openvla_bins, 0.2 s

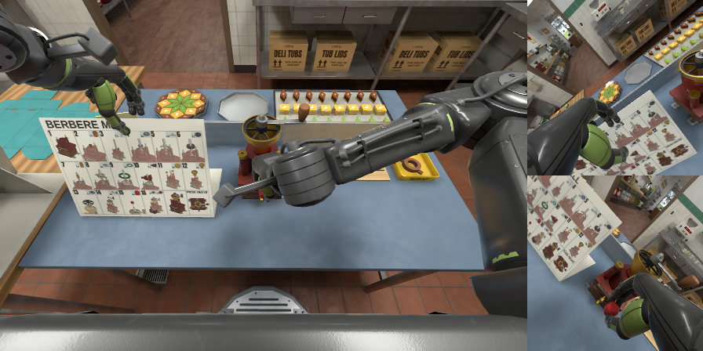R 3 36 483, 0 58 82, -31 -78 55, 16, tips 14 31 124, 23 62 126, 6 61 125, -10 41 57, -22 41 52. L -265 -113 419, 0 58 81, -1 81 -58, 43, tips 15 -18 124, 24 -75 126, 6 -76 125, -10 -40 66, -22 -39 59. Base. Head 0 54. Camera 617, 0 -58 -81

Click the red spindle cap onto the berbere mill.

127 95 111 128 136 140 3 128 123 130 129 130 129 128 130 129 128 128 128 128 128 128 128 128 128 128 128 128 114 128 128 128 128 128 128 128 128 128 128 128 128 128 128 128 128 128 128 128 128
